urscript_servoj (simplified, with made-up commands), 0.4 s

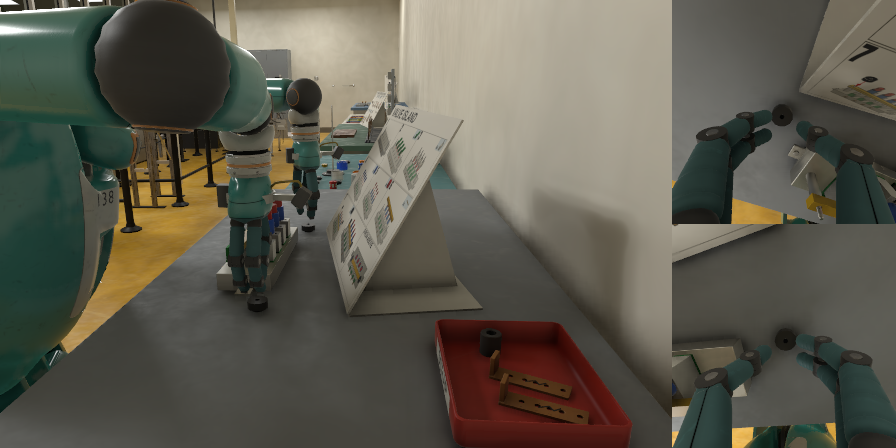R joints 83 62 -75 126 84 -82 -168, 358 -155 50, 0 1 -100, -35 -94 -1, 27, tips 0 -22 146, 12 21 147, -12 21 147. L joints 76 58 -62 96 83 -89 148, 495 217 51, 0 0 -100, 10 -99 0, 26, tips 0 22 146, 12 -21 147, -12 -21 146. Torso joints 474. Base. Camera 321 -855 317, 21 94 -27, 98 -22 -2
right: servoj([1.4488, 1.0894, -1.3090, 2.2048, 1.4656, -1.4322, -2.9267])
right: rq_move(201)
right: set_thumb([0.000, -0.022, 0.146])
right: set_index([0.012, 0.021, 0.147])
right: set_middle([-0.012, 0.021, 0.147])
left: servoj([1.3215, 1.0127, -1.0771, 1.6673, 1.4499, -1.5582, 2.5885])
left: rq_move(202)
left: set_thumb([0.000, 0.022, 0.146])
left: set_index([0.012, -0.021, 0.147])
left: set_middle([-0.012, -0.021, 0.146])
set_torso([0.474])
set_base([0.000, 0.000, 0.0000])

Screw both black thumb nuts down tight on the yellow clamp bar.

right: servoj([1.4044, 1.0670, -1.3389, 2.1868, 1.4004, -1.4036, -2.9267])
right: set_thumb([0.000, -0.023, 0.146])
right: set_index([0.012, 0.022, 0.146])
left: servoj([1.2849, 0.9931, -1.0927, 1.6512, 1.4129, -1.5210, 2.5780])
left: rq_move(201)
left: set_thumb([0.000, 0.023, 0.146])
